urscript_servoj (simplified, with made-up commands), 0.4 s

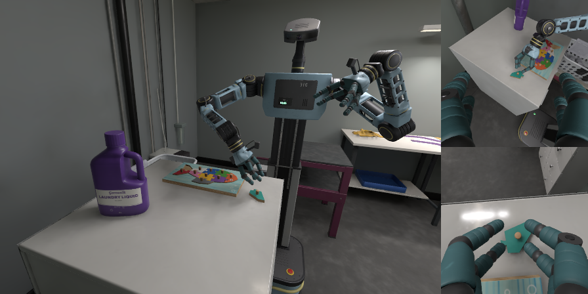R joints 57 49 -73 92 -81 57 -144, 501 -112 82, 5 61 -79, 100 -9 -1, 26, tips 19 -21 131, 19 21 131, -19 21 131, -19 -21 131. L joints 45 39 -12 126 -94 94 -86, 443 115 382, 34 -69 -64, -85 -52 10, 112, tips 19 66 131, 19 -66 131, -19 -66 131, -19 66 131. Torso joints 914. Base. Camera 1255 -29 464, -90 -28 -33, -31 95 2
right: servoj([0.9938, 0.8487, -1.2730, 1.5996, -1.4203, 0.9965, -2.5178])
right: rq_move(196)
right: set_thumb([0.019, -0.021, 0.131])
right: set_index([0.019, 0.021, 0.131])
right: set_middle([-0.019, 0.021, 0.131])
right: set_ring([-0.019, -0.021, 0.131])
left: servoj([0.7894, 0.6863, -0.2033, 2.1960, -1.6492, 1.6374, -1.4976])
left: rq_move(0)
left: set_thumb([0.019, 0.066, 0.131])
left: set_index([0.019, -0.066, 0.131])
left: set_middle([-0.019, -0.066, 0.131])
left: set_ring([-0.019, 0.066, 0.131])
set_torso([0.914])
set_base([0.000, 0.000, 0.0000])

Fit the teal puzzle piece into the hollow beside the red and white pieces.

right: servoj([0.9892, 0.7553, -1.2793, 1.5075, -1.4180, 0.9997, -2.5789])
right: set_index([0.019, 0.020, 0.131])
left: servoj([0.7878, 0.6866, -0.2015, 2.1973, -1.6478, 1.6368, -1.4977])
